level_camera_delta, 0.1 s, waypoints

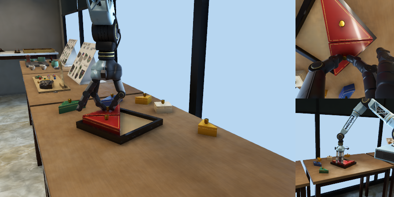R -154 274 921, -1 100 0, -100 -1 1, 8, tips 0 -18 175, 30 101 174, 0 14 178, -30 101 174. Camera 346, 0 26 97, 100 0 0

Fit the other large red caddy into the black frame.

R500502501500500500492t500516493i500500500m500472486r500500500
